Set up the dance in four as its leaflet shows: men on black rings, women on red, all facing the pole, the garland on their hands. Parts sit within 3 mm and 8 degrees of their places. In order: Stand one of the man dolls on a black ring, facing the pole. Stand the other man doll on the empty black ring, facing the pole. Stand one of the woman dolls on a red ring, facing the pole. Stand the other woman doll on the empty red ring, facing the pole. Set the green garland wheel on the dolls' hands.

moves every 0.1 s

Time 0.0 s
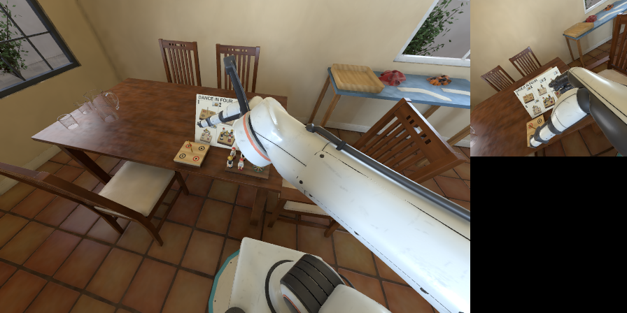C549 R491572358435552555571514569136t521485675i530648677m506649678r482650673l460647646e571542213

R501500500
hold
R501500501500500499500
R501501504499500498500
R501503507498500497500
R501505509498500495500
R502506511498500493500
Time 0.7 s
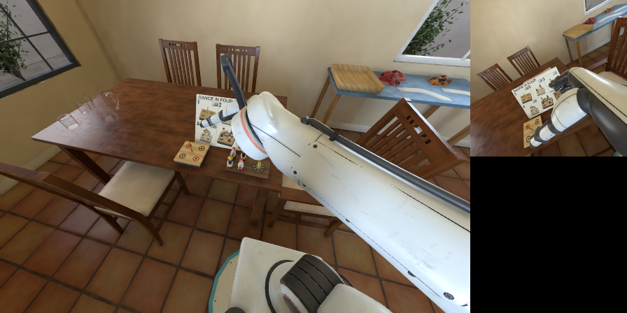C549 R492574360438557554571512569136t521485675i530648677m506649678r482650673l460647646e569540215

R502507513498501492500
R503509515497501491500
R503511517496500490500
R504513519495500490500
R504514521494500489500
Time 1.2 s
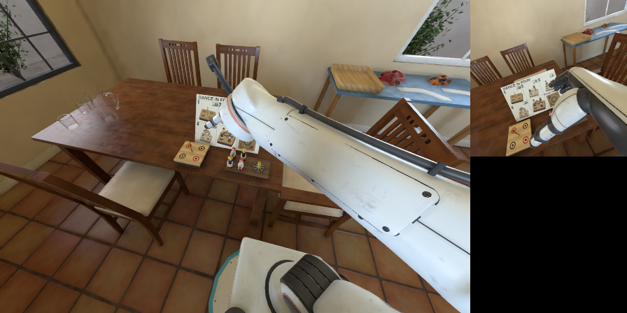C549 R494580369449570549573505569136t521484675i530648677m506649678r482650673l460647646e561534224

R505516522494500488500
R506518522494499487500
R507520522494499487500
R508520522493500488500
R508522522492499488500
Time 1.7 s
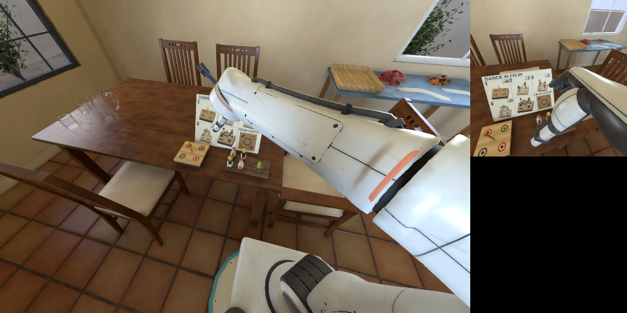C549 R498591380467586538572497569136t521484675i530648677m506649678r482650673l460647646e550529240

R508523521492499488500
R509524520492499488500
R510523519492499488500
R511524518492498489500
R510523516492498490500
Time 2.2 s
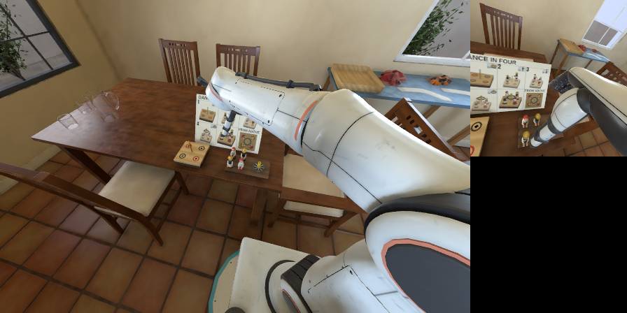C549 R503603389485596524569493572136t521484675i530648677m506649678r482650673l460647646e540529257

R510522514493499491500
R509521512493499492500
R509520510493498493500
R509518509494498494500
R508515507495499495500
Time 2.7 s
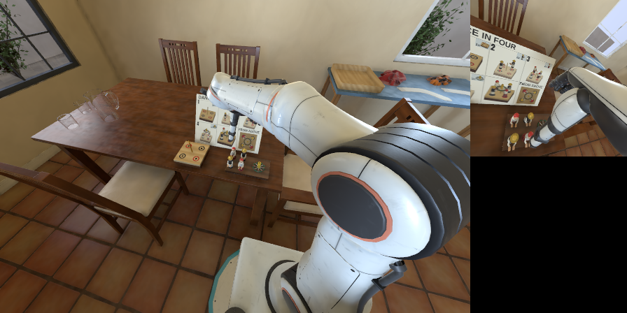C549 R509617396500600507565494576136t521484675i530648677m506649678r482650673l460647646e534532271

R507512506496499495500
R505509504497499496500
R504506503498500498500
R503504501499500499500
hold
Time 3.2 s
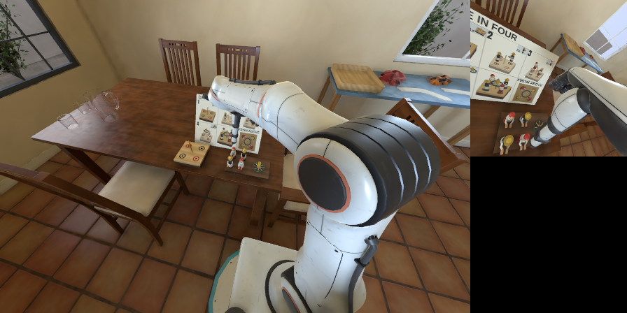C549 R512622398506600501564495577136t521484675i530648677m506649678r482650673l460647646e532533277

hold
hold
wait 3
R502498498
hold
hold
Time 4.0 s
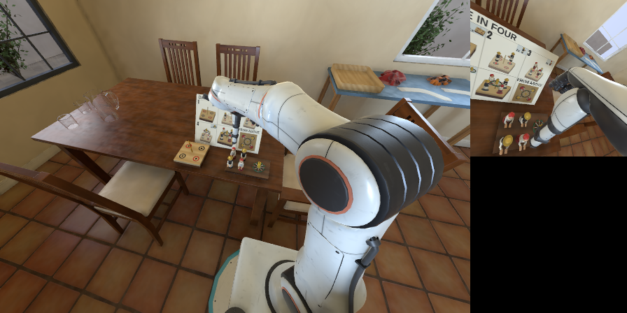C549 R512622398506600502564495577136t521484675i530648677m506649678r482650673l460647646e532533276

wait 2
Ri501500500r500493501l500499500
Ri502500500m501500500r500461498l502479508
Ri503500500m503500500r502417467l507436502
Rr503419431l510413468
Rm502500500r502455430l507435435
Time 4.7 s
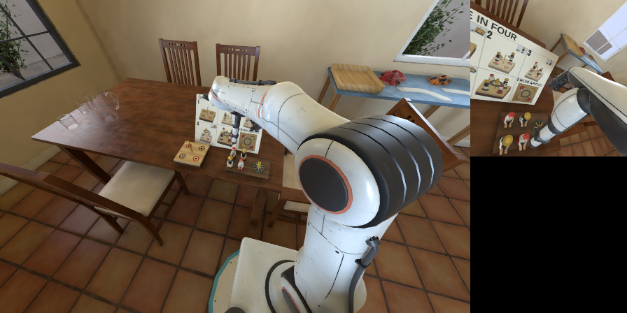C549 R512622398506600502564495577136t521484675i533648677m508649678r484567639l467581646e532533276

Rl502474443
Ri501500500r501500486l500499469
Rr501498495l501500494
R501496499t500504501i500493501m500496500r501499496l501501495
R501488499t500510501i500487501m500490500
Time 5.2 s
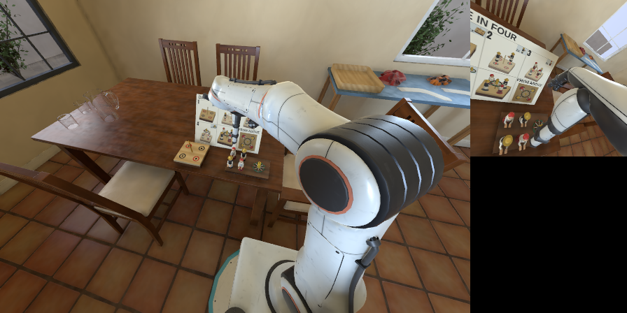C549 R512621398506600502564495577136t521487676i533643678m509647678r486557594l470555586e532533276

R501490499t500511501i500486500m500488500
R501511499t500513500i500489500m500488500
R501533499t500512500i500489500m500488500
R500544500t500513500i500487500m500488500
R501543499t500513500i500488500m500488500
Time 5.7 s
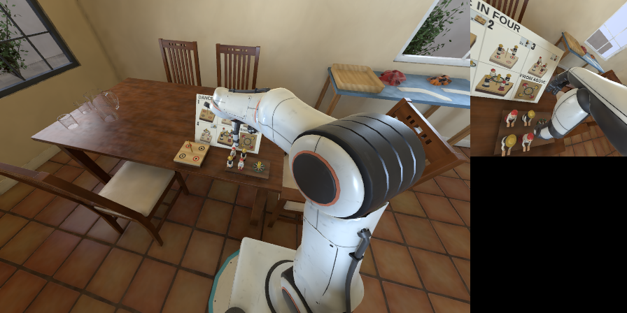C549 R512630398506600501564495577100t522505677i533624678m509629678r486557594l470555584e531534279

R501539498t500512500i500488500m500488500
R501531499t500511500i500488500m500488500
R500523499t500510500i500488500m500488500
R501515499t500510500i500489500m500488500
Rt500509500i500495500m500489500
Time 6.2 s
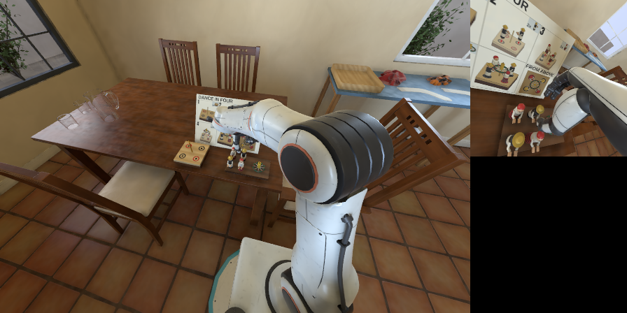C549 R512647398506600501564495577060t522524677i533604678m509608678r486557594l470555584e529537284

R501500499t500508500i500497500m500495500
Rt500502500m500497500
Rt500503500
R500503499t500501500i500498500m500498500r500500499l501500499
R499514499500501500500t500503500i500496500m500496500r499500500l501500500
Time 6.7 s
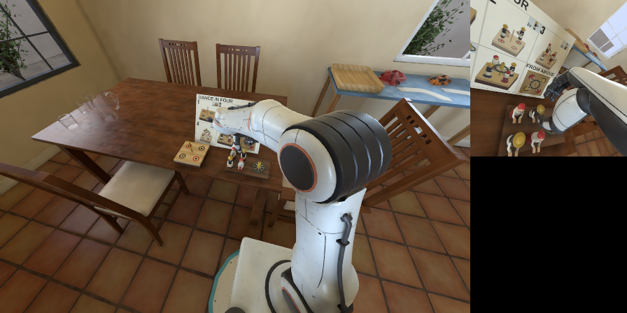C549 R512648398506600502564495577051t522530677i533602678m509602678r486557593l470555584e529537284

R499523499t500505500i500495500m500495500
R500524499i500495500m500495500r500500501
R501518499t500504500i500495500m500495500
R501511498t500504500i500495500m500495500
R500505499t500504500i500495500m500495500
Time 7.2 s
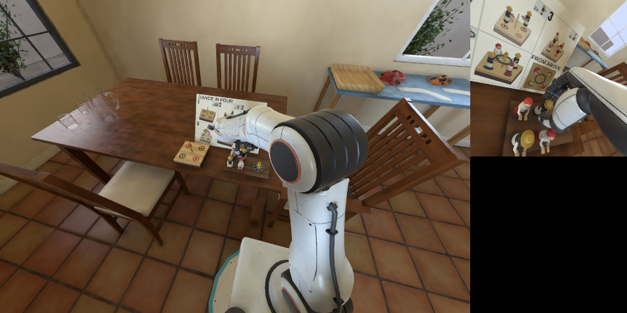C549 R512658398506600501565495576037t522536677i533593678m508594678r486557594l470555585e526539289

Rt499504500i500495500m500495500
Rt499505500i500495500m500495500
Rt500505500i500495500m500495500
Rt500505500i500495500m500495500
R501499499t500505500i500495500m500495500
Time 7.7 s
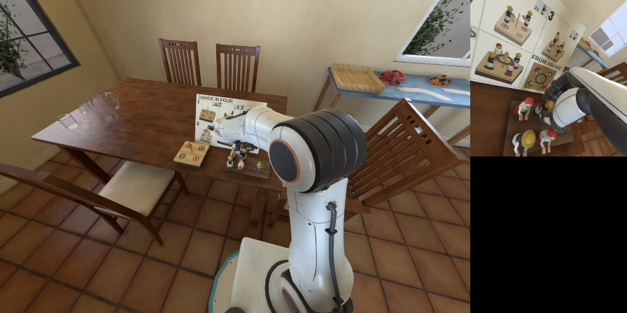C549 R512658398506600501565495576022t521543677i533586678m508586678r486557594l470555585e526539289

Rt500505500i500495500m500495500
Rt500505500i500495500m500495500
Rt500505500i500494500m501495500
Rt500501500i500494500m501500500
R501498499t500503499i500499499m500499499r500500499l500500499
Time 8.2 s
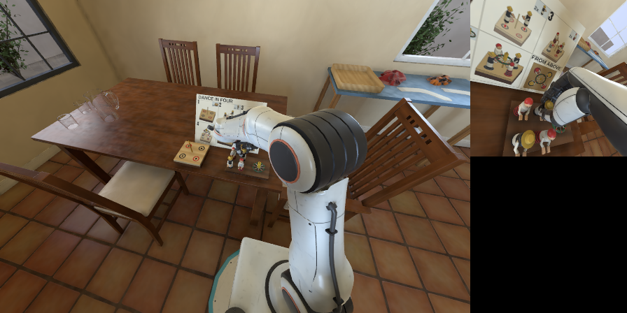C549 R512658398506600501565495576013t521547677i534580679m509582679r486557594l470555585e526539289

R501495499r500501497l500500498
R501490499500499500500t500505499i500500499m500496499r500500496l500501497
R500481499500496500500i500498500m500497499r500501497l500501497
R499474499500492500500r500501498
R498469498500486500500
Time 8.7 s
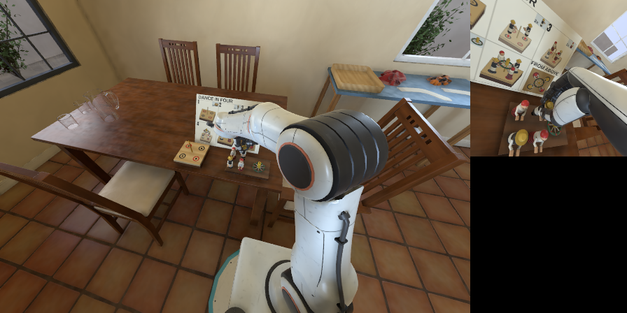C549 R511650398506600502558495582010t522549677i534578678m509581678r486558590l469557581e528537285

R496466498500482500500r499500499
R493466499500481500500
R487469500500481500500
R482472500500481501500
R478475499500481501500
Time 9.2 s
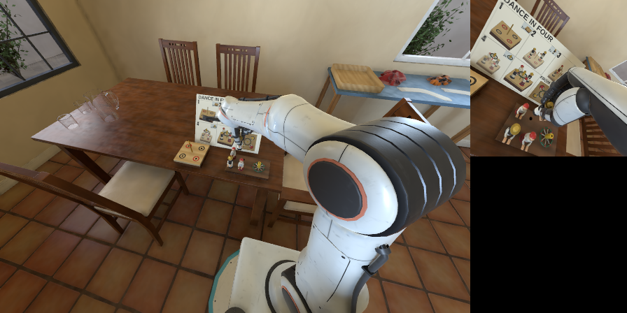C549 R505635398506600503528495596010t521549677i534578678m509581678r485558589l469557581e534532274

R475479499500481501500
R472483500500480501500
R470487500500481501500
R469488500501481501500
R468490499500481501500
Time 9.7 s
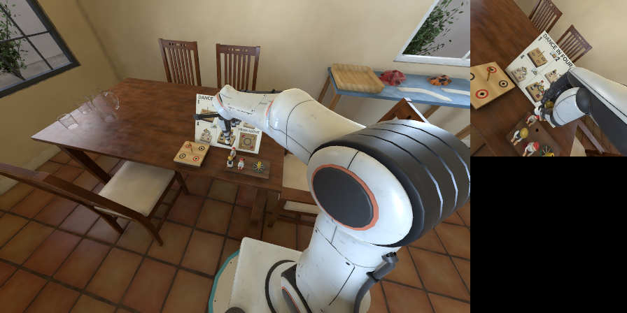C549 R490626399505600505492495600010t521549677i534578678m509581678r485558589l469557581e534532272

R468492500500481501500
R468494500500481501500
R468495500500481502500
R467495500500481502500
R467496500500481501500
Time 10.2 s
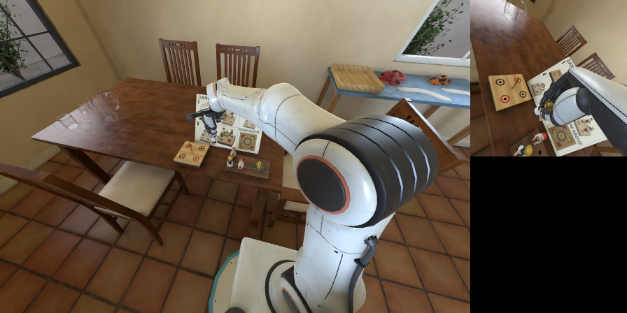C549 R470623399503600507454495589010t521549677i534578678m509581678r485558589l469557581e532533276

R467498499500481501500
R467499499499481502500
R467499500499481502500
R467500500500481501500
R467502499500481501500
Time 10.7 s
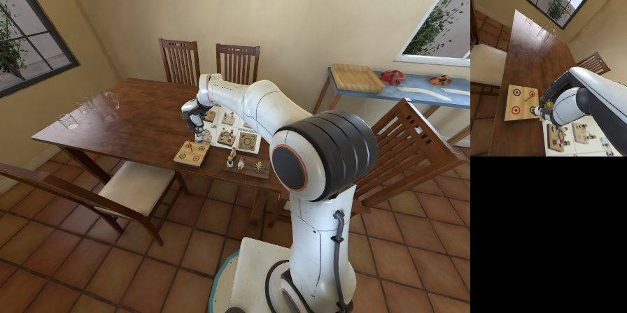C549 R452623400501600507426496567010t521549677i534578678m509581678r485558589l469557581e526538285

R467503499499480502500
R467505500499480502500
R467507500499481501500
R468511499500481501500
R470514499500481501500
